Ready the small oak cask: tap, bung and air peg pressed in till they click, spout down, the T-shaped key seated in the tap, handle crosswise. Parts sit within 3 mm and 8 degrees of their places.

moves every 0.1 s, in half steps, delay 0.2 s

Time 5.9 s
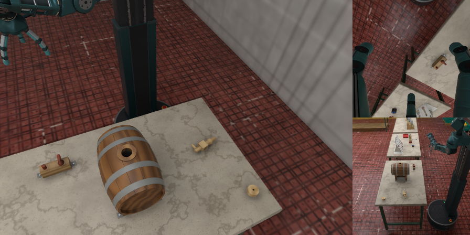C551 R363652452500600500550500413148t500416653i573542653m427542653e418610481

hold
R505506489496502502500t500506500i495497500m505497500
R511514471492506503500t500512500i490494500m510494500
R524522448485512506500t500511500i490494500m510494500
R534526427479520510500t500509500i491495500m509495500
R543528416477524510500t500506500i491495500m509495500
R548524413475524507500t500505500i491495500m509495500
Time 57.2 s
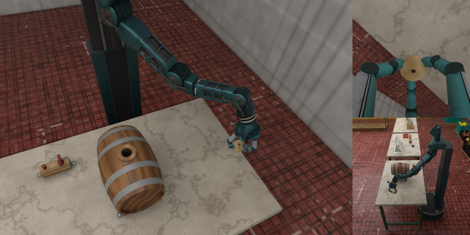C551 R579714402500600499431500572038t500476651i526515652m476514651e510663448

Rt501531482m540481473 B461500500
Rt501531482m540481473 B472500499
Rt501531482m540481473 B484500499
Rt501531482i458475467m540481473
Rt501531482m540482473
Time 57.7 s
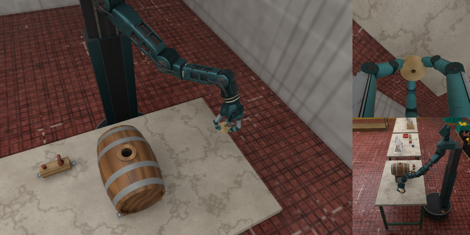C551 R571714419500600499431501572038t500476651i526515652m476514651e502663465

Rt501531482m540482473
Rt501531482m540482473
Rt501531482m540482473
Rt501531482m540482473
Rt501531482m540482473
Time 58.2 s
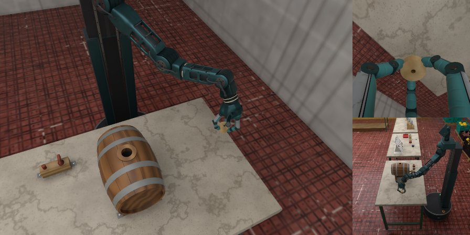C551 R571714419500600500431500572038t500476651i526515652m476514651e502663465

Rt501531482m540482473
Rt501531482m540482473
Rt501531482m540482473
R494496496500502502500t501531482m540482474
R480494486502508504500t501531482m540482474
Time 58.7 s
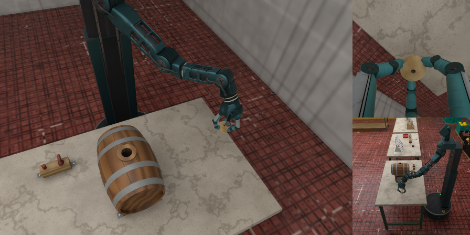C551 R571714419500600500431500572038t500476651i526515652m476514651e502663465

R464488469504516506500t501530483m540482474
R451480455504524508500t501530483m540482474
R443468445504530508500t501530483m540482474
R437460441502534508500t501530483m540482474
R437456441502534508500t501530483m540482474
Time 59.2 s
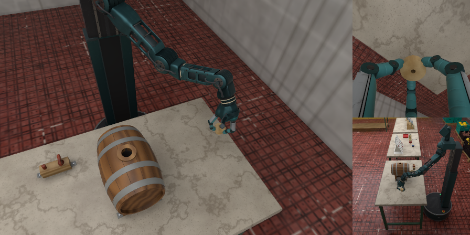C551 R562711412495600502442495581038t500476651i526515652m476514651e500661460

R439454443502534506500t501530483m540482474
R439450441502534506500t501530483m540482474
R439450443500534504500t501530483m540483474
R437450445498536502500t501530483m540483474
R435450447498536502500t501530483m540483474
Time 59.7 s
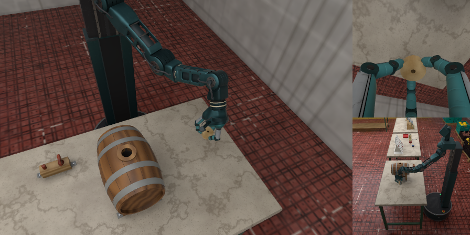C551 R545698395491599507471491595038t500476651i526515652m476514651e497655450

R437450449498534500500t501530483m540483474
R435452451498534500500t501530483m540483475
R433454451498534500500t501530483m540483475
R433456453498534500500t501530483m540483475
R431456455496536500500t501530483m540483475
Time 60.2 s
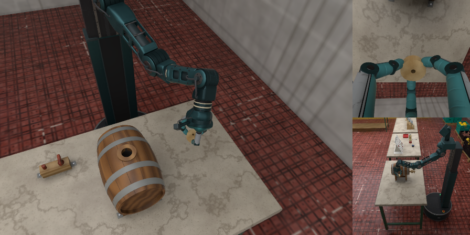C551 R526684380494600508508493599038t500476651i526515652m476514651e491649440

R429458459496536500500t501530483m540483475
R427462461496534498500t501530483m540483475
R425466463496534498500t501530483m540483475
R423470465496534498500t501530483m540483475
R420474467496534500500t501530483m540483475
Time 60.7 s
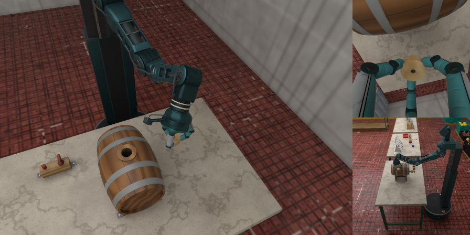C551 R508674369498600506537496593038t500476651i526515652m476514651e483643432

R420480471496534500500t501530483m540483475
R418486475496534500500t501530483m540483474
R418492479498534500500t501530483m540483474
R420500483498532500500t501530483m540483474
R432508489500526502500t501530483m539484475
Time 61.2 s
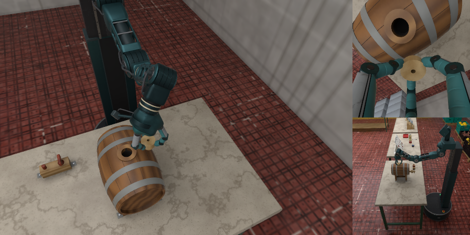C551 R486668361500600502565498576038t500476651i526515652m476514651e472641426

R452514493500518502500t501530483i458475466m539484475
R472510498500512502500t501530483m539484475
R488506500t501530483i458476467m540484475
Rt501530483i459476468m540484475
Rt501530483m540484475
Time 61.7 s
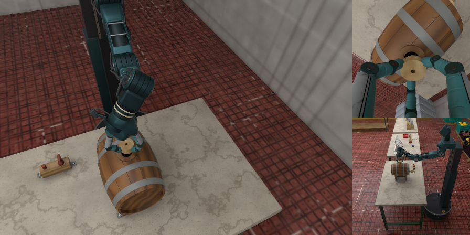C551 R472670358500600502578499562038t500476651i526515651m476514651e467642424

Rt501530483m539484475
R500500500t501530483i458475467m539484475
R502506498t501530483m539484475
R502510498t501530483m539484475
R500508500t501530483m539484475
R500506500t501530483m539484475
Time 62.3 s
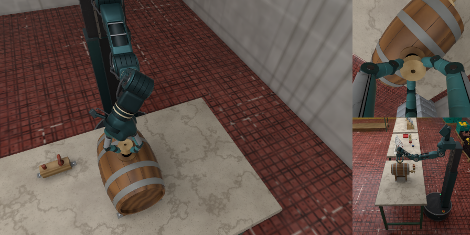C551 R472672358500600502578499562038t500476651i526515652m476514651e467643424

R500508500t501529483m539484475
R500510500t501529484i458476468m539484476
R500510500t501529484m539484476
R500510500t501529483i458476467m539484475
R500512500t501529484m539484476
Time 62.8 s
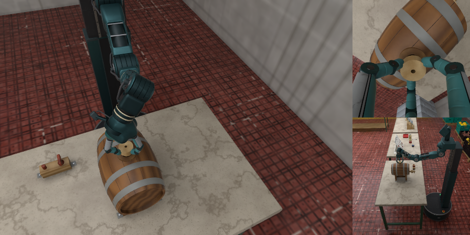C551 R472674358500600502578499562038t500476651i526515652m476514651e466644425

R502514500500500500500t501529484m539484476
R502512500t501529484m539484476
Rt501529484i459476468m539484476
Rt501529484m539485476
Rt501529484m539485476
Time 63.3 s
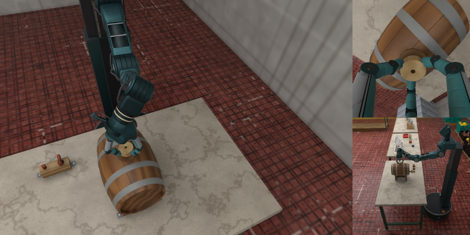C551 R472675358500600501578500562038t500476651i526515651m476514651e466645425

R502510500t501529484m539485476
R500514500t501529484m539485476
R500520500t501529484m539485476
R502524500t501529484m539485476
R502528500t501529484m539485476
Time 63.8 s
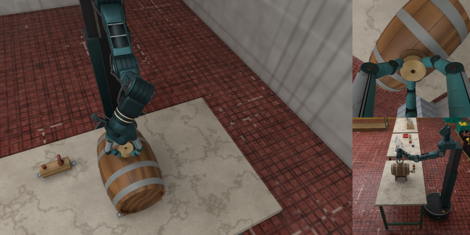C551 R472676358500600501578500562038t500476651i526515651m476514651e466645425

R502530500t501529484i459476468m539485476
R502532500t500532481i460477472m539478472
hold
R502522500
R502510500
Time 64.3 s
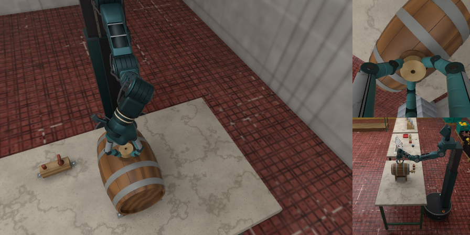C551 R472677358500600500579500562038t500476651i526515651m476514651e466646425

R502502500
R502496500
R502492500
hold
hold
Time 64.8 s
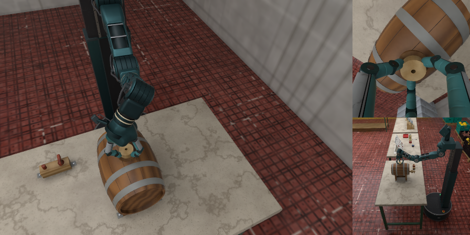C551 R472677358500600502578499562038t500476651i526515651m476514651e466646425

Rt500519491i475485487m524486487
R500496500t500502499i497498499m503498499
Rt500499500i501500500m499500500
R500498500t500499500i501500500m499501500
Rt500499500i501500500m499501500
Rt500498500i501500500m498501500
Rt500489500i506504500m493504500
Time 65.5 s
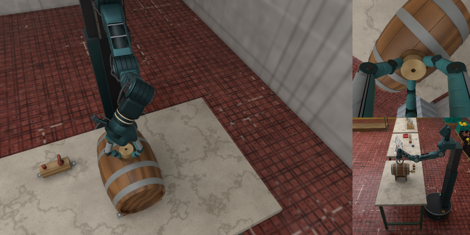C551 R472677358500600501578499562044t500473652i529517652m474515652e466646425

Rt500483501i513507500m488507501
Ri510506500m490506501
R500494500t500503500i496498500m503498500
R500476500t500505500m504498500
R494458498t500505500i491495500
R476450492498500500500t500503500m504498500
